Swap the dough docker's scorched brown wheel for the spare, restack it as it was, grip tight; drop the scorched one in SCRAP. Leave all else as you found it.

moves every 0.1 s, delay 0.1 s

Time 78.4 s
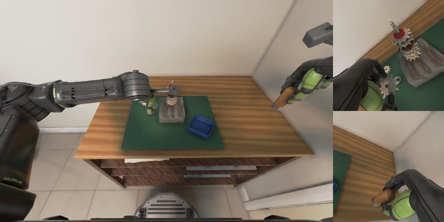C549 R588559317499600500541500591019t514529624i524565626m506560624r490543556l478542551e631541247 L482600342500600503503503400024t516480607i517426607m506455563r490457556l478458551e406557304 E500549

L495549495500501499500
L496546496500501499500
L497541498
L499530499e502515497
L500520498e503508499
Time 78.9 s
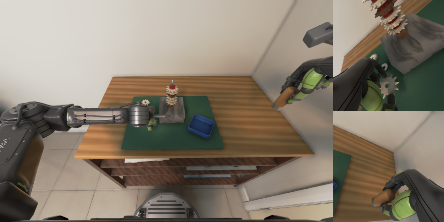C549 R588559317499600500541500591019t514529624i524565626m506560624r490543556l478542551e631540247 L479626340500600503501503400024t516480607i517426607m506455563r490457556l478458551e404570300 E500549

L499513499
L499509499
Lt500497500i500503500m500501502r500501502l500501501
Lt499503502i499498502m500502507r500502506l500501503
L500497500t499507503i499494503m500500508l501503506
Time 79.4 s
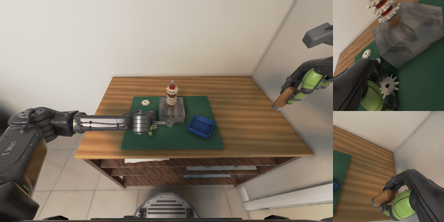C549 R588559317499600500541500591019t514529624i524565626m506560624r490543556l478542551e631541247 L479633340500600503501503400024t516480607i517426608m506455563r490457556l478459551e405573300 E500549

L500495499t499507503i499493503m500500509l501502507
L499496499r500502504
hold
Lr500500502
Lr500499501
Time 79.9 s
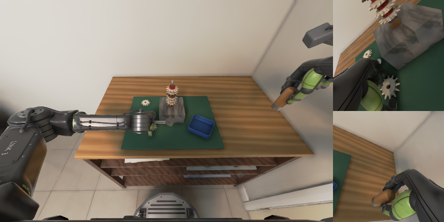C549 R588559317499600500541500591019t514529624i524565626m506560624r490543556l478542551e631541247 L480632340500600503501503400035t515487610i515419611m506456574r490461564l479461559e405573300 E500549

L499498499r500499501
L499493499i500501500r500500501
L499487499
L499477499
L499467500t501495496i501506496
L500456501t502488496i502511496e498477505
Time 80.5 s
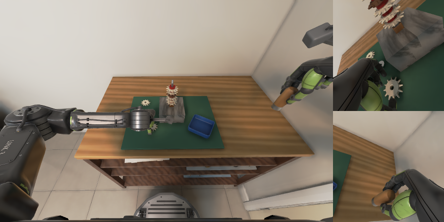C549 R588559317499600500541500591019t514529624i524565626m506560624r490543556l478542551e631541247 L480627340500600503501503400034t515487610i515419611m506456575r491460566l479461559e404571300 E500549

L501450501t501493499i500499500e499472506
L502447503500500497500t500497499i500503499m500500499r500500499l500500499e499472504
L503447504499500495500t500499499i500505499m500501500r500500501l500500501e498474502
L504447505498500495500l500500501e499475502
L506448507498500495500t501498500
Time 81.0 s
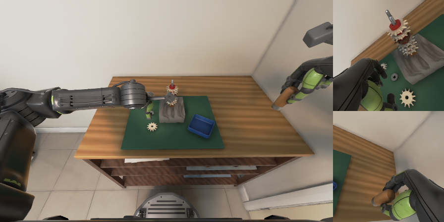C549 R588559317499600500541500591019t514529624i524565626m506560624r490543556l478542551e631540247 L481600342504600503501503400021t516478607i517428608m506456574r491460565l479461559e403557302 E500549

L512452512499500494500t501500500i500501500
L518457518499500494500t500497499i500503499m500500498r500499498l500499498
L525466525499500496500t500500499i500501500m500499500r499500500l500500499
L531476529t500498499i500503499m500499499r500500499
L533487530t500500501i500498501m500500501r500500501l501500501
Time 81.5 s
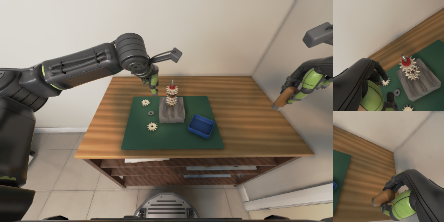C549 R588559317499600500541500591019t514529624i524565626m506560624r490543556l478542551e631541247 L490576350514599500501500400016t517476606i517433607m506457573r490460565l478461559e411546306 E500549

L529495527e536493511
L520499520e524494506
L511499512e517497504
L504500505
hold
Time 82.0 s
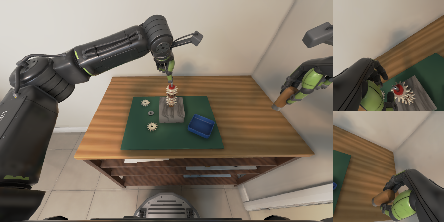C549 R588559317499600500541500591019t514529624i524565626m506560624r490543556l478542551e631540247 L503573363514599499501499400016t517475607i517431608m506457574r490460566l479461560e426543311 E500549

hold
hold
L499504499
L500510499
L500518498
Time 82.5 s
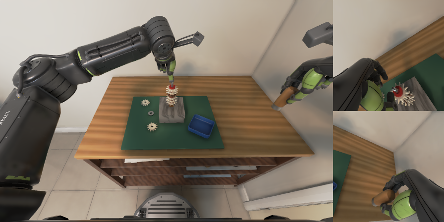C549 R588559317499600500541500591019t514529624i524565626m506560624r490543556l478542551e631540247 L504574363514599500501500400016t517475607i517431608m506457574r490460566l479461560e427544311 E500549

L501523498
L500521499
L500515499
L499510499
L499508499
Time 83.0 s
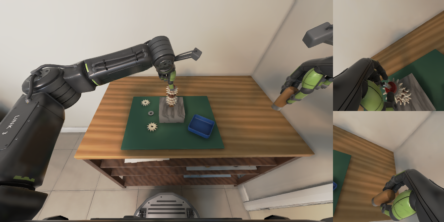C549 R588559317499600500541500591019t514529624i524565626m506560624r490543556l478542551e631540247 L505584363514599500501500400016t517475607i517431608m506457574r490460566l479461560e427549312 E500549

L499504499
hold
hold
Lt501495500i501505500
Rt505522493
Li500505500
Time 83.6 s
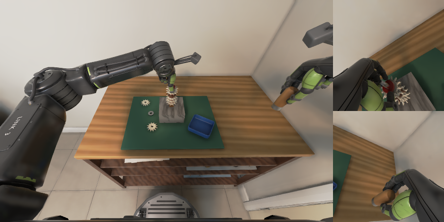C549 R588559317499600500541500591019t514529624i524565626m506560624r490543556l478542551e631540247 L505587363514599500501500400015t517474607i518432608m506457574r490460566l479461560e427551312 E500549

Lt500500499i500502499
Lt500498498i500504497m500500498r500500498l500500498
Lt500495497i501506496m500500497r500500497
Lm500500497r500500497l500500497
Li501506498m500500497r500500497
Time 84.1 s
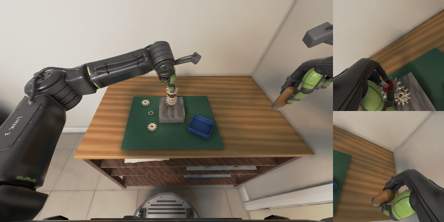C549 R588559317499600500541500591019t516528624i524565626m506560624r490543556l478542551e631540247 L505587363514599500501500400012t518473606i517434608m506457573r490460564l479461558e427551312 E500549

Lt500497499i501504499m500500497r500500497l501500498
Rt502522493 Lm500500497r500500497l500499498
Lm500500497l500499498
L499496499t499498499m500499498r500499498
L499491499
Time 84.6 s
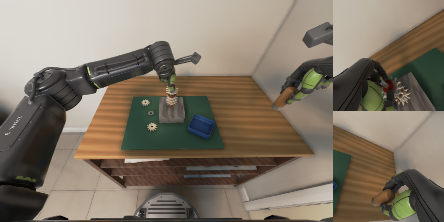C549 R588559317499600500541500591019t515528624i524565626m506560624r490543556l478542551e631540247 L505587363514599500501500400012t518473606i518434608m506457568r490460560l479460555e427551312 E500549

L499482499
L499473499
L499471499e504482500
L499478499
L499487499
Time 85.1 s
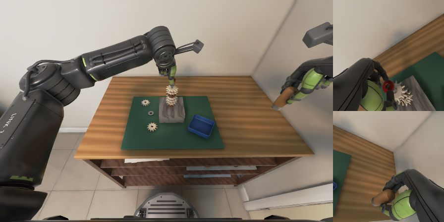C549 R588559317499600500541500591019t515528624i524565626m506560624r490543556l478542551e631540247 L505577363514599500501500400012t517473606i518434608m506456567r491459559l479460554e428545312 E500549

L499494499
hold
hold
L493499497
L486498495
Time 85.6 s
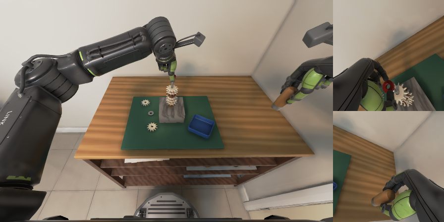C549 R588559317499600500541500591019t515528624i524565626m506560624r490543556l478542551e631540247 L505574363514599500501500400012t517473606i518434608m506456567r491459559l479460554e428543312 E500549

L473497492
L463498489
L456504487
L454511486e459508483
L458523488
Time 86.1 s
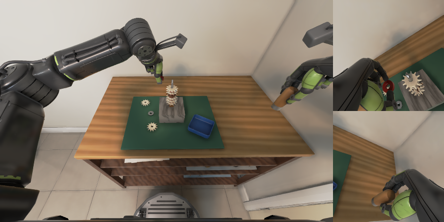C549 R588559317499600500541500591019t515528624i524565626m506560624r490543556l478542551e631540247 L490574359514599501501500400012t517473606i518434608m506456567r491459559l479460554e413546307 E500549

L466534489t500498499
L475543492
L482547494
L486549495e486522488
L487549495e490522489
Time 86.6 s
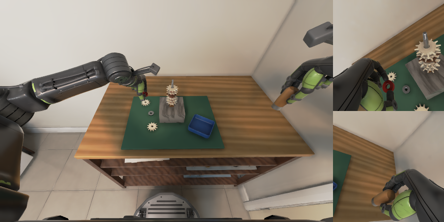C549 R589559317499600500541500591019t515528624i524565626m506560624r490543556l478542551e631541247 L473593354514599500501500400012t517473606i518434608m506456567r491459559l479460554e397556298 E500549

L488549496e491522489
L490549496e494522490
L493546497e497521492
L496541498e500518495
L499531499
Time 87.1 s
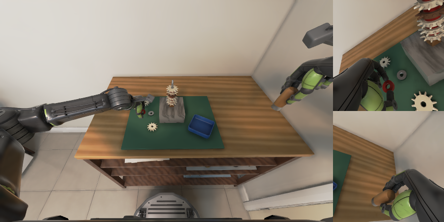C549 R589559317499600500541500591019t515528624i524565626m506560624r490543556l478542551e632541247 L468621353514599500501500400012t517473606i518434608m506456567r491459559l479460554e393569293 E500549

L499521499
L500513499
L499509499i500503499
Lt500499500i500501500
Lt500501500i500499500
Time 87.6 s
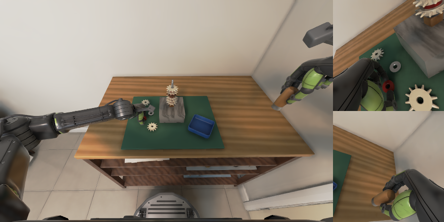C549 R588559317499600500541500591019t515528624i524565626m506560624r490543556l478542551e631541247 L467633353514599500501500400012t517473606i518434608m506456567r491459559l479460554e394574292 E500549

Lt500504501i500497500
Lt500504500
Lt500502500i500497500m500500501r500500501l500500501
Lm500501504r500501503l500500502
Lm500501505r500502503l500500503
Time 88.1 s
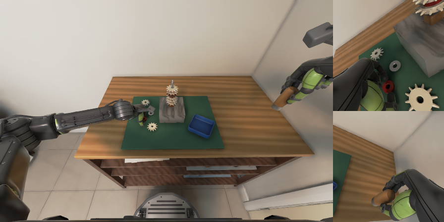C549 R588559317499600500541500591019t515528624i524565626m506560624r490543556l478542551e631541247 L467633353514599500501500400018t517476607i518431608m506456567r491459559l479460554e394574292 E500549

Lm500500505r500501503
Ll500500502
Lm500500502r500500502
L499498499l500500501
L499493499m500500501r499499502l501501502
